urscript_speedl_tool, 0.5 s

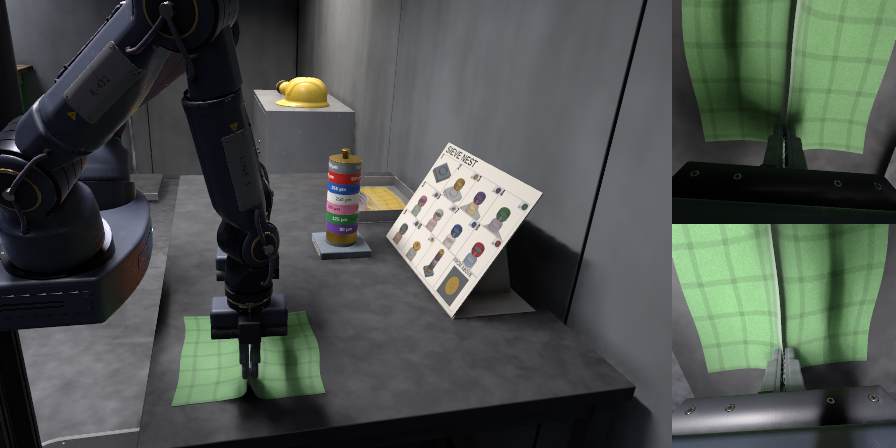R -109 516 667, 0 100 0, 99 0 17, 2. L -140 517 846, 0 100 0, -98 0 -18, 3. Base. Camera 552, 2 37 93, 100 -5 0

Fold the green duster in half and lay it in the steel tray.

speedl(in_tool([0.015, 0.000, -0.139, 0.00, 0.00, 0.00]), a=5) # right
rq_move(255) # right
speedl(in_tool([-0.014, 0.001, -0.141, 0.00, 0.00, 0.00]), a=5) # left
rq_move(246) # left
set_base([0.000, 0.000, 0.000])
